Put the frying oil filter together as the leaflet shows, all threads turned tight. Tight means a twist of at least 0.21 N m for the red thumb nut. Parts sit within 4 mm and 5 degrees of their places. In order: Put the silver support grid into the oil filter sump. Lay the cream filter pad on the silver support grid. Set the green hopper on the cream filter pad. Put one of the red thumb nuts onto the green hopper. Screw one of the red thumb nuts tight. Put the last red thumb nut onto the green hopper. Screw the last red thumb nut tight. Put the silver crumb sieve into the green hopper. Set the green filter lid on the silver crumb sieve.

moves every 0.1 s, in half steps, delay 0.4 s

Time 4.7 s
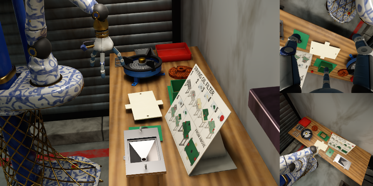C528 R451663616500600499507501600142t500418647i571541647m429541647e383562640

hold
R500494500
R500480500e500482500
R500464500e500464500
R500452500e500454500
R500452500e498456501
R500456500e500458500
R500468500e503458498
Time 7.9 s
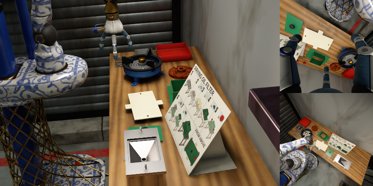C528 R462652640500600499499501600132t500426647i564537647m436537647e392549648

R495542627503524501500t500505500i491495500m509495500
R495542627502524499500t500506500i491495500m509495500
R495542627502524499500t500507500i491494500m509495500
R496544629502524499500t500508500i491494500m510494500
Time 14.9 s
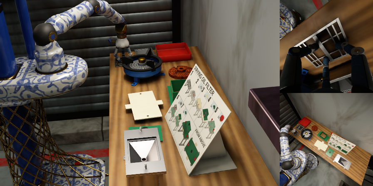C528 R459726781500600500583500556048t500469646i531518646m475513647e427621719

R500494500
Rt500518493i477487491m525486487
R500494500t500519493i476487490m526486486
R500492500t500520492i475486489m527485485
Rt500521492i474486488m528485484
Rt500521491i473485487m529484483
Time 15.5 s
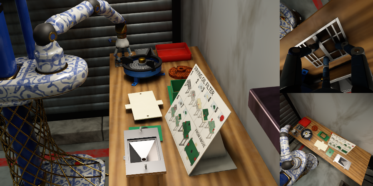C528 R459726781500600500583500556047t500469646i531517646m475514647e426621719

Rt500522491i472484487m530484483
Rt500523491i471484486m531483482
R499494498t500524490i470483485m532483481
R499480498t500525489i469483484m533482480
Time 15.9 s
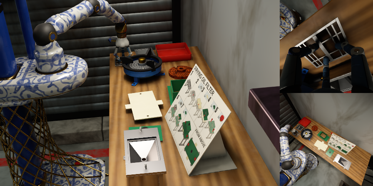C528 R459725781500600500583500556047t500469646i531517646m475514647e426621719

R500458500i468482484m534482479
R500430500t500526488i467482482m535481478
R501406497t500527488i466481482m535481477
R502398492t500528487i465480481m536480476
R504398488i465480480m537480475
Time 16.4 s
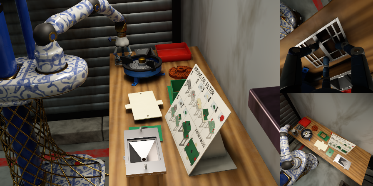C528 R459721781500600500583500556047t500469646i531517646m475514647e426617719

R510408478t500529486i464479479m538479474
R514420466t500530485i463479478m539479473
R520434448
R527442432
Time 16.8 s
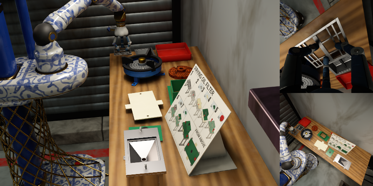C528 R460702780500600501583500556047t500469646i530517646m475514647e425603715

R535458416
R540472404
R542482391
R543488381
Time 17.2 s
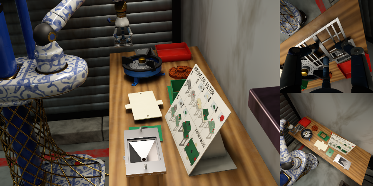C528 R464687769500600501583500555047t500469646i530517646m475514647e426589706

R536492378500502500500
R527492378
R516492376
R508492374
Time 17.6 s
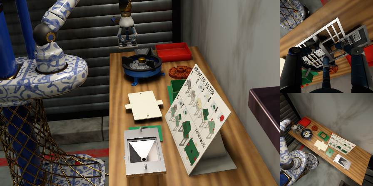C528 R473683747500600501583500556047t500469646i530517646m475514647e429578693

R500494372
R492494374498502501500
R489494373
R488494372
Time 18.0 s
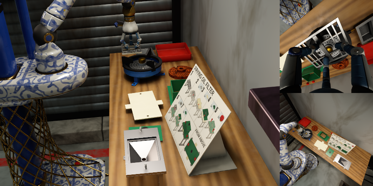C528 R477682720500600501584499555047t500469646i530517646m475514647e428569678

R487496374
R487502382
R489518397
R493536415499502503500
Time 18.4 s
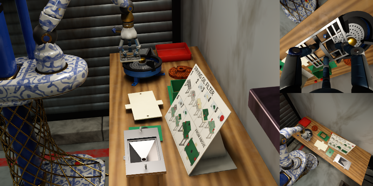C528 R475682693500600501584499554047t500469646i530518646m475514647e424562665

R495554438
R497562460
R495564477
R498556489
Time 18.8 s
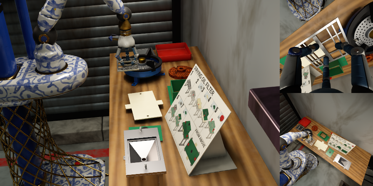C528 R472686671499600501584500554047t500469646i530518646m475514647e424560655

R500540496
R500524500
R498510501
hold
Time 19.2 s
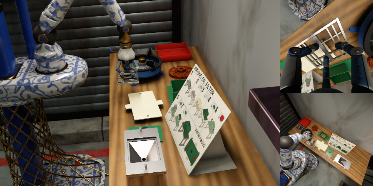C528 R472698665499600501584501554047t500469646i530518646m475514647e431565654

hold
hold
B501496500
B504485500
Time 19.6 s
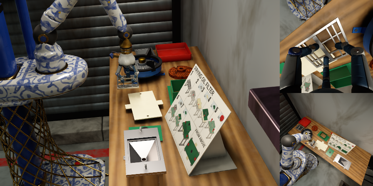C528 R472703664499600501585501553047t500469646i530518646m475514647e435569654

B508471500
B512457500
B514448500
B515445500
B514447500
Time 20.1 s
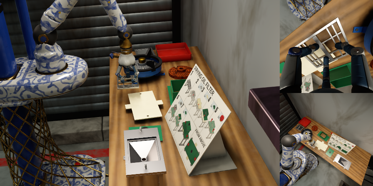C528 R473703661499600501584501553047t500469646i530518646m475514647e437569649

B512455501
B509467501
R499496503 B505483500
hold
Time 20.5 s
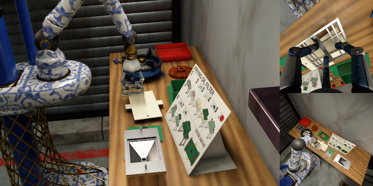C528 R481703639499600501585501553047t500469646i530518646m475514647e445569627

hold
hold
hold
hold
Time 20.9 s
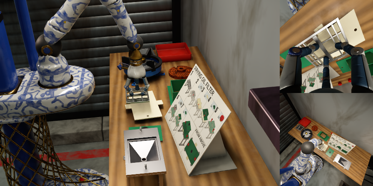C528 R485703627499600501584501554047t500469646i530518646m475514647e448569618

hold
R500478500
R501456497
R501434490
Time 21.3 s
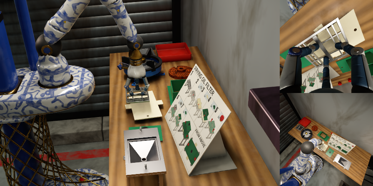C528 R485703628499600501584501554047t500469646i530518646m475514647e448569618

R501422478
R504422456
R507432435
R511454409
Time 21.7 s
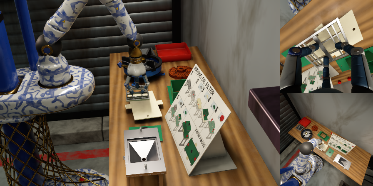C528 R485697628499600501584501554047t500469646i530518646m475514647e443564617

R514476391
R514490377
R515496370
R513500366
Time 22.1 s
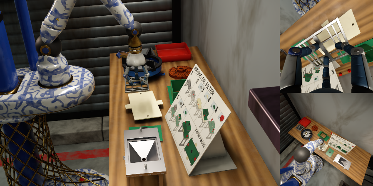C528 R486683617499600501584500554047t500469646i530518646m475514647e433558610

R514500368
R515500367499500498500
R516500364
R515500367
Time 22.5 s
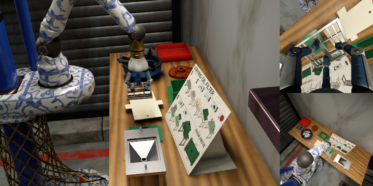C528 R489681591498600501584501554047t500469646i530518646m475514647e434560599

R515498367
R515498367
R515500370
R514500377
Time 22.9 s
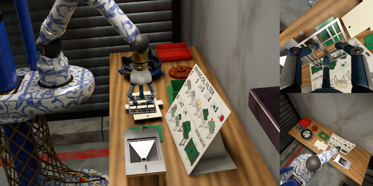C528 R492682562498600501584501554047t500469646i530518646m475514647e438566586

R514498384
R510498405499500498500
R508498425
R507498449
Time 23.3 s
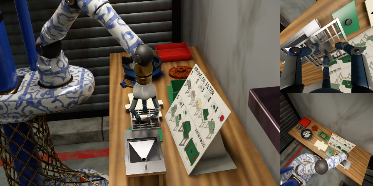C528 R495682534498600501584501554047t500469646i530518646m475514647e441577572

R505498469
R503498486
hold
hold
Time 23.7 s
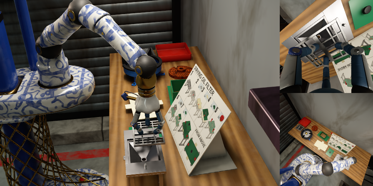C528 R497682515498600502584500554047t500469646i530518646m475514647e443586563

R498496501
hold
hold
hold
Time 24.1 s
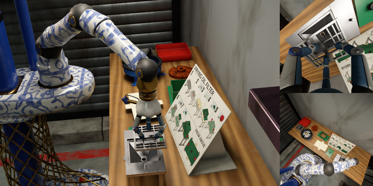C528 R497682512499600501584501554047t500469646i530518646m475514647e443588562

R491506501
R479514501
R472522500
R474528499
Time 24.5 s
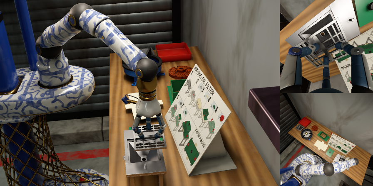C528 R497682512499600501584501554047t500469646i530518646m475514647e443588562

R481530500
R490528499
R497524499
R500520500
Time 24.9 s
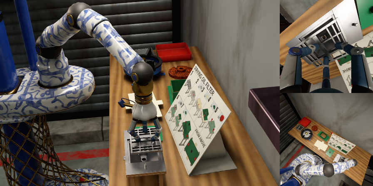C528 R493687512499600501584500554047t500469646i530518646m475514647e442587562

R502512499
R502508499
hold
R498500501
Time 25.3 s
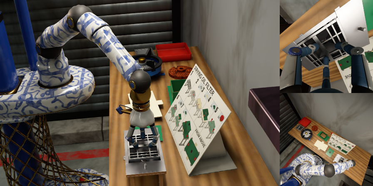C528 R491693512499600501584501554047t500469646i530518646m475514647e442589560

R497500502
R495500503
R496500505
R496500505
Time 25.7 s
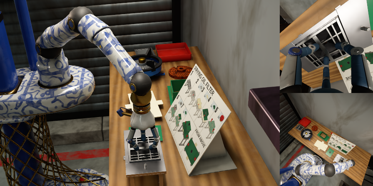C528 R492695512499600501584501554047t500469646i531518646m475514647e443590560

R497502502
hold
R498500501
R500502500
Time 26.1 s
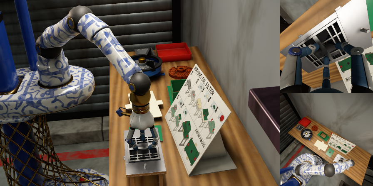C528 R491695512499600501584501554047t500470646i530518646m475514647e442589560

R501502497
R501500497
hold
hold
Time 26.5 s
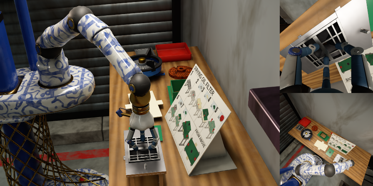C528 R491696512499600501584501554047t500470646i530518647m475514647e442590560

hold
R500500500t500527488i465480480m536480476
Rt500514495i478487491m521488489
Rt500499500i495497499m501500498
Rt500493501i502501500m493504499
Rt500493501m492505499
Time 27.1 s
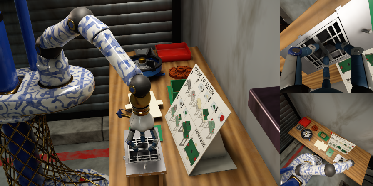C528 R491696512499600501584501554047t500470646i530518647m475514647e443590560

R500498500t500493501m492506500
Rt500498500m497502500
hold
R500492500
R500478500
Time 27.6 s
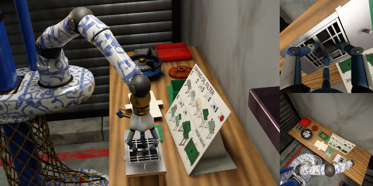C528 R491696512499600501584501554056t500464647i532518647m469517646e443590560

R500458500
R498442501
R500436500
R498440501
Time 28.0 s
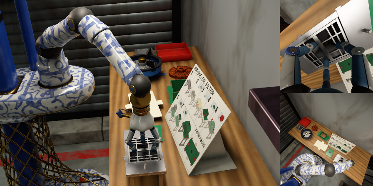C528 R491695512499600501584501554059t500463646i532519647m467519646e442589560

R500454500
R500470500
R500484500
hold
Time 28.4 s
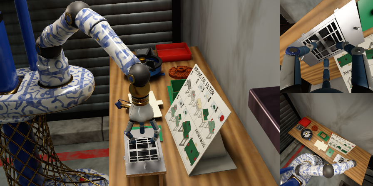C528 R491685512499600501584501554059t500463646i532519647m467519646e440585562

hold
hold
Rt500496501i503502501m497502501
Rt500478502i519511502m481511502
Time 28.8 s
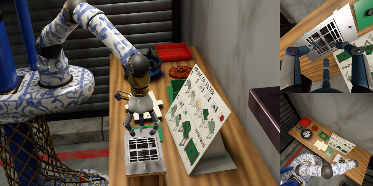C528 R491678512499600501584501554059t500463646i532519647m467519646e439582564

Rt500453497i542524496m459524497
Rt500441485i553531485m446532485
Rt500451480i546527480m455526481
Rt500472483i528516483m472516483
Rt500488491
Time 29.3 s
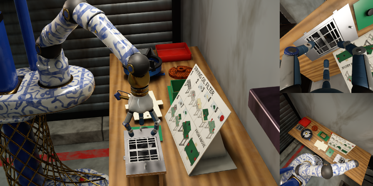C528 R491678512499600501584501554099t500441649i549528649m451528649e439582564

hold
hold
R500500504t500502500i498499501m503498501
R500504519t500502500i498499501m502499501
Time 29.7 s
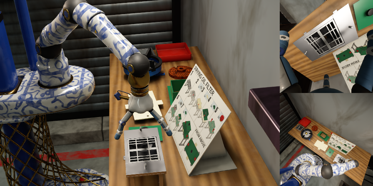C528 R491678512499600501584501554142t500397634i594555630m405555630e439582564

R499508538500502500500t500501501
R501516567500504500500
R500522593500506500500
R500526612500508500500
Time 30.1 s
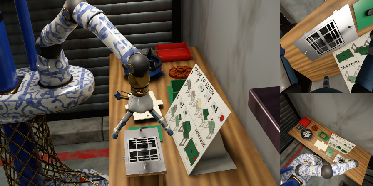C528 R491678514499600501584501554142t500393629i594554630m407554630e439581564

R500530624500508500500
R501532626500508500500
R500532628501508502500
R501530630501508502500
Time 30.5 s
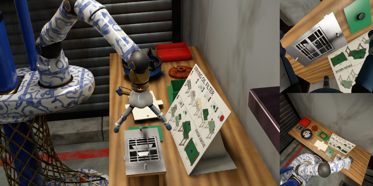C528 R491683532499600501587500550142t500393629i593554631m406554630e439574573

R500530628500506500500
R499532627500506500500
R499532627503508501500
R499530627503508501500
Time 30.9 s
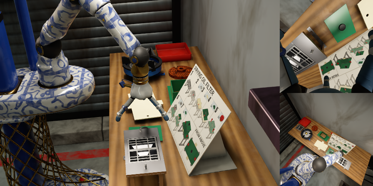C528 R491689559499600500589501545142t500393629i593554631m406554630e441569585

R500530628500508500500
R500532628500508500500
R500532628500508500500
R499532627500508500500
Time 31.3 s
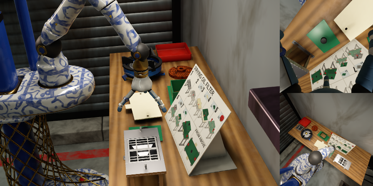C528 R491696583499600500592500540142t500393629i593554631m406554630e444568595

R499532627502506499500
R500528619502506499500
R500526608500506500500
R499522592500506500500
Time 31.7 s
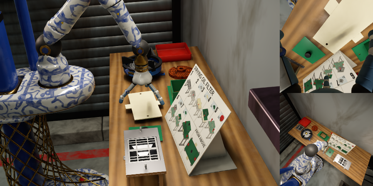C528 R492702610500600500594501535142t500393629i593554631m406554630e449570609

R500518573502504499500
R500510547502502499500
R500506528
R500502512
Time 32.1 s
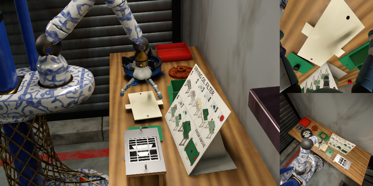C528 R492708634500600499595500530142t500393629i593554631m406554630e452574626

hold
R500500500
R500500500500502500500
hold
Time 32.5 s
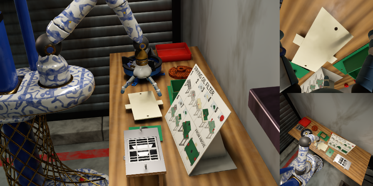C528 R492711644500600500596500528142t500393629i593554631m406554630e453577634

R499498498500500500500
hold
R500500500
hold
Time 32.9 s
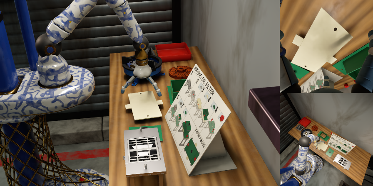C528 R492711644500600500596500528142t500393629i593554631m406554630e453577634

hold
R503514498
R508528498
R511540498
R511544498
R508538498
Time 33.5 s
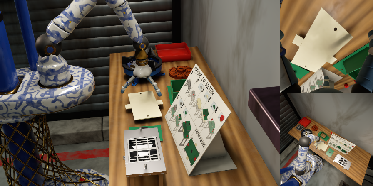C528 R492711644500600500596500528142t500393629i593554631m406554630e454578634

R503530498
R503524501
R500522500
R500520500
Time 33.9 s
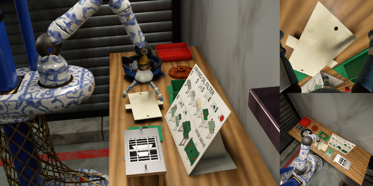C528 R494720643500600500596500528142t500393629i593554631m406554630e459585635

R500516500
R500508500
hold
hold
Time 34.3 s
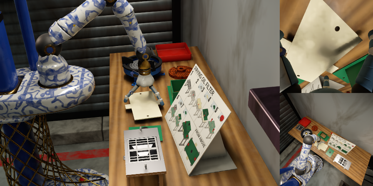C528 R494725643500600500596500528142t500393629i593554631m406554630e462589635

Rt500501500i497498502m503498502
Rt500503502i495497503m505497503
Rt500504502i495497503m505497503
Rt500505504i495497503m505497503
